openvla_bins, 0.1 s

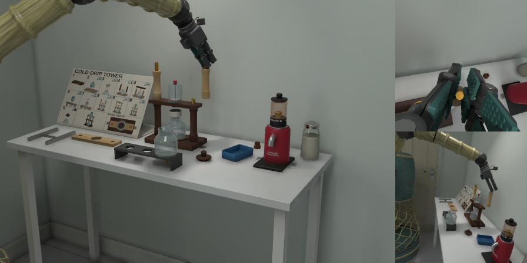R 37 -263 1879, 47 69 55, 57 24 -79, 12. Camera 631, 0 -96 -30

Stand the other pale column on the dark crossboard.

119 125 122 128 128 128 0
